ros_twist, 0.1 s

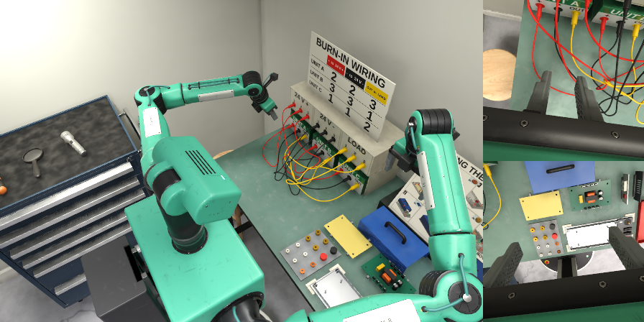R 644 -95 1216, 0 0 -100, 0 -100 0, 110. L 603 507 1045, 41 0 -91, 1 -100 0, 30. Base. Camera 1 -417 2004, 29 60 -75, 86 -50 -7

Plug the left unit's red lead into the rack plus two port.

finished: true
